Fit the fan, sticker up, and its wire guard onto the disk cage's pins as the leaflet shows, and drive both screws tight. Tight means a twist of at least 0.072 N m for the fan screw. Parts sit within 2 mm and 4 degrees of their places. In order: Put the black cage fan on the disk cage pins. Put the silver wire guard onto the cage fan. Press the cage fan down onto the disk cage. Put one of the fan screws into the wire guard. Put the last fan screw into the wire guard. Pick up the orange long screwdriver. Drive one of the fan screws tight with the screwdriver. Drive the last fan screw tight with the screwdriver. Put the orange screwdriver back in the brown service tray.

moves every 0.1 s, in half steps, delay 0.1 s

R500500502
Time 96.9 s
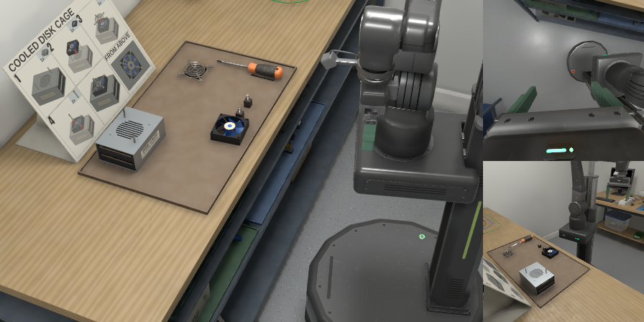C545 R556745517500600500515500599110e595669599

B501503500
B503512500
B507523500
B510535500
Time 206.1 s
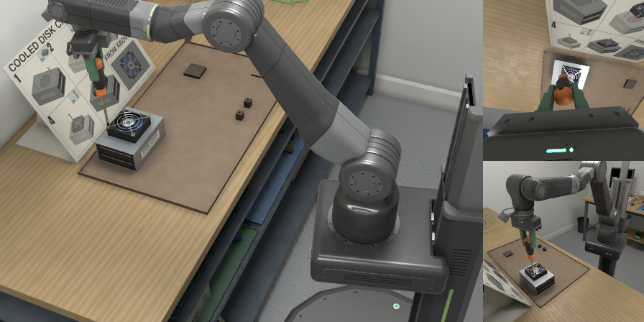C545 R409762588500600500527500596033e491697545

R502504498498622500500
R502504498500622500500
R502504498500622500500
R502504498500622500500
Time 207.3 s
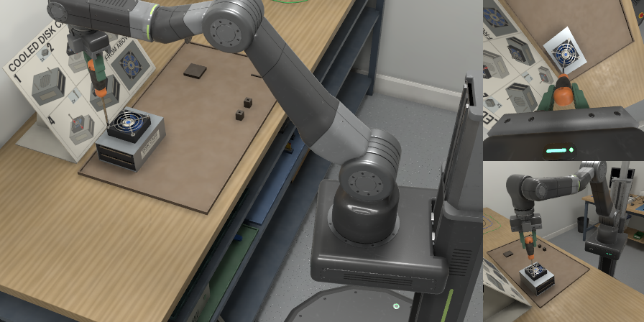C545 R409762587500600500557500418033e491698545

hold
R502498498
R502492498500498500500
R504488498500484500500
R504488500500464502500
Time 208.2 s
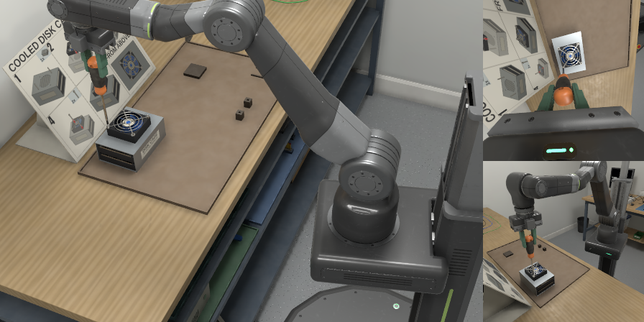C545 R409760587500600500593500463033e492697545

R504498500500388500500
R504498500500388500500
R502498500500388500500
R502498500500388500500
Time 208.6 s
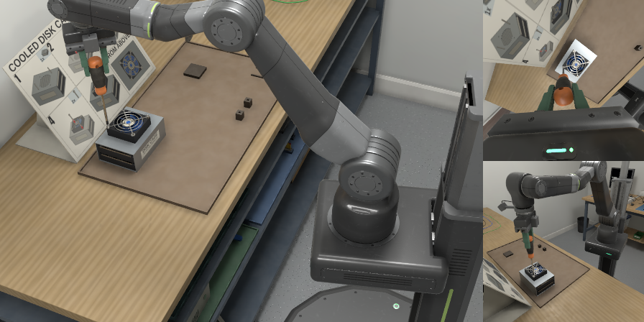C545 R409760587500600500594500533033e492697545

R502498500502388500500
R504498500502388500500
R502498500500388500500
R502498500500388500500
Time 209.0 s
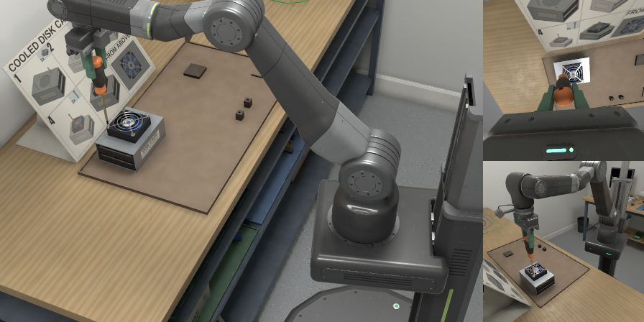C545 R409760588500600500539500592033e492697545

R502498500500388500500
R502498498500392500500
R500498498500418500500
R500500500500448500500
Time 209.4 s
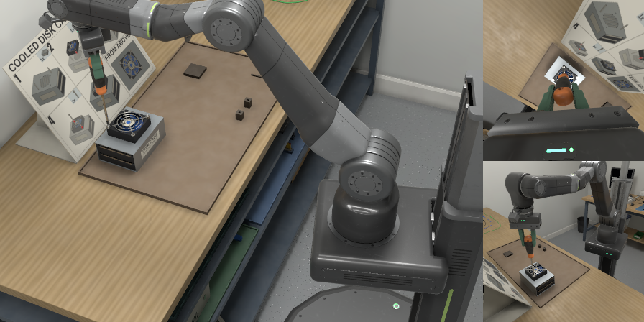C545 R409760588500600500453500588033e491697545

R502504500502474500500
R502508500500494502500
R502508498500514502500
R504508498500534500500
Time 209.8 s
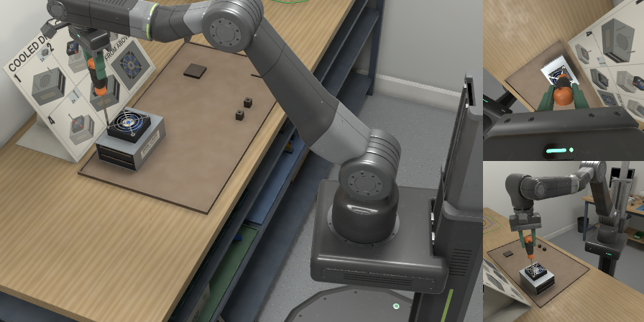C545 R409761588500600500440500580033e491697545

R502506498500562500500
R502506498500590500500
R502506498500602500500
R502506498500604500500
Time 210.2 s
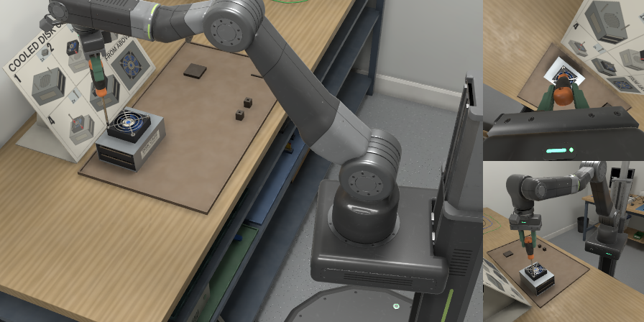C545 R409762588500600500487500599032e492697545

R502506498498606500500
R502506498498606500500
R502506498500606500500
R502506498500604500500
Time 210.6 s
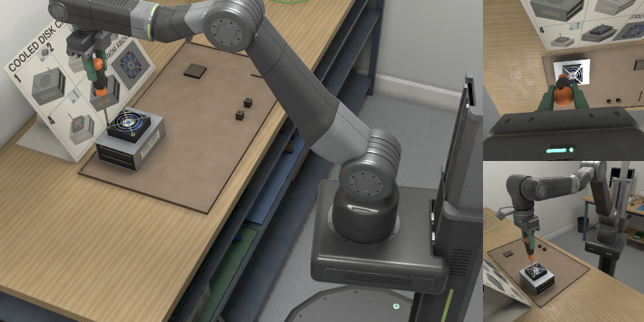C545 R409762588500600500559500580032e492697545

R502506498500604500500
R502506498498606500500
R502506498498606500500
R502506498500604500500
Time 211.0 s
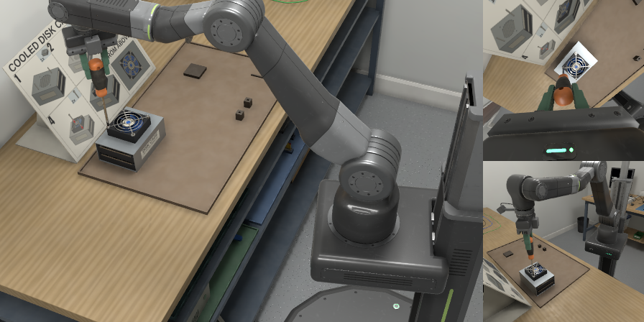C545 R409762587500600500599500517032e491697545

R500506498500592500500
R500506498500580500500
R500506498500566500500
R502506498500558500500
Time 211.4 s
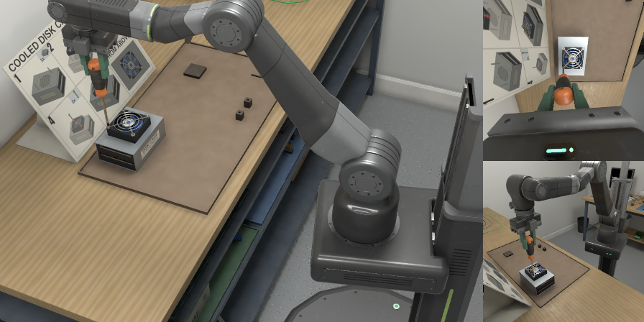C545 R409762587500600500589500454033e491697545

R502506498500554500500
R502506498500554500500
R502506498500554500500
R502506500500552500500
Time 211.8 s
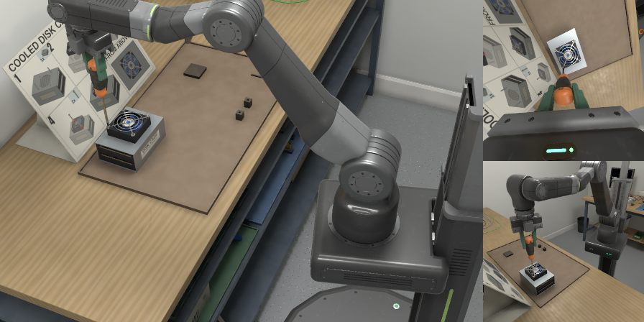C545 R409762587500600500568500427033e491697545

R502506500498552500500
R502506500498554500500
R500506498500554500500
R500506498500552500500
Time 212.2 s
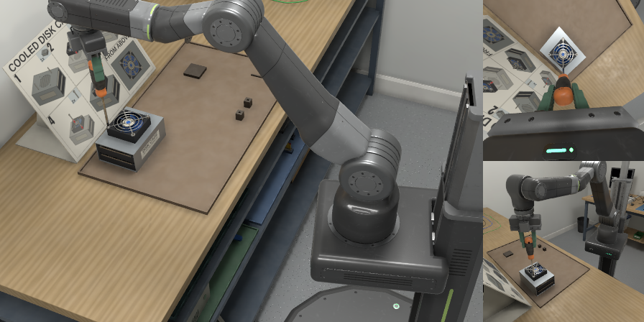C545 R409762587500600500532500405033e491698545

R502506498500534500500
hold
hold
hold
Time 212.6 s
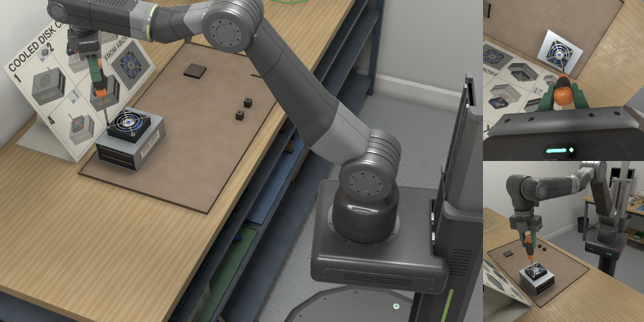C545 R409762587500600500515500401033e491697545

R502500498
R502492498500500500500
R502488498500486500500
R502486498500466500500
R504488498500434502500
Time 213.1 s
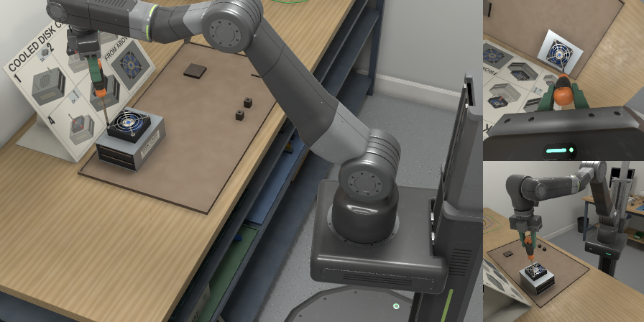C545 R409761587500600500522500402033e491697545

R504496500500404500500
R504498500500390500500
R502500498500388500500
R504498498500390500500
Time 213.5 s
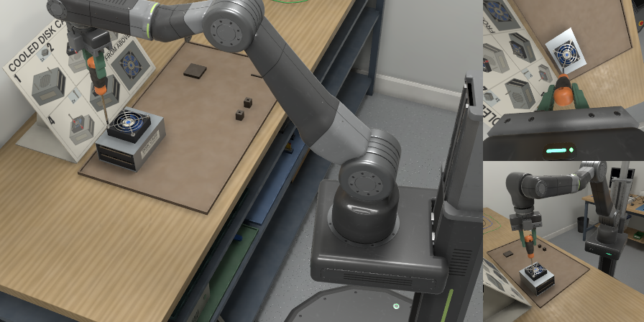C545 R409760587500600500573500432033e492697545

R504498498500388500500
R504498500500388500500
R502498500500388500500
R502498500500388500500
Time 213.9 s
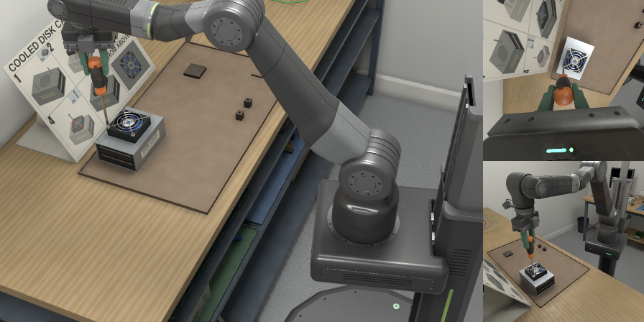C545 R409760587500600500598500517033e492697545

R502498500500388500500
R504498500500388500500
R502498500502388500500
R502498500502388500500
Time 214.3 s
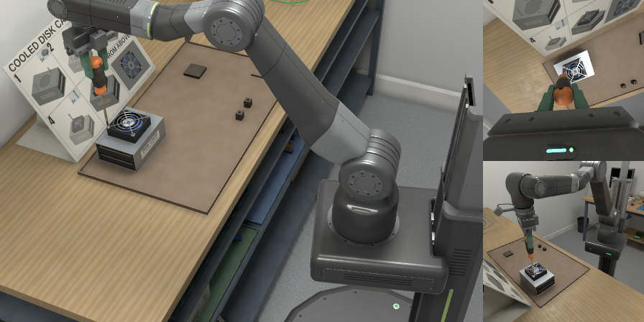C545 R409760587500600500562500578033e492697545

R502498500500394500500
R502498500500418500500
R502500500500446500500
R502504498500474500500
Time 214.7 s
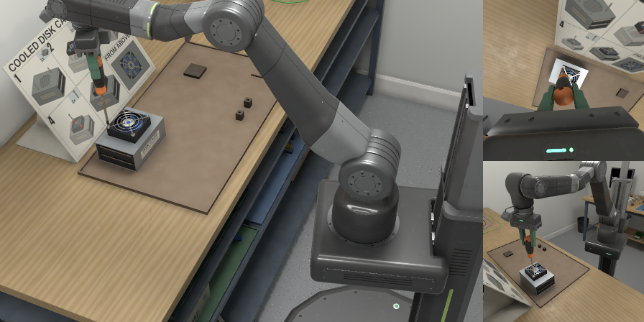C545 R409760588500600500493500600033e492697545

R502508498500494500500
R502510498500516500500
R502508498500534500500
R502506498500542500500
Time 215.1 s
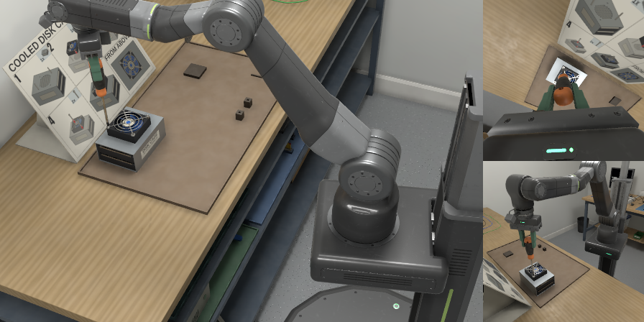C545 R409762588500600500486500599033e491697545

R502506498500542500500
R502506500500528500500
R502506500500514500500
hold
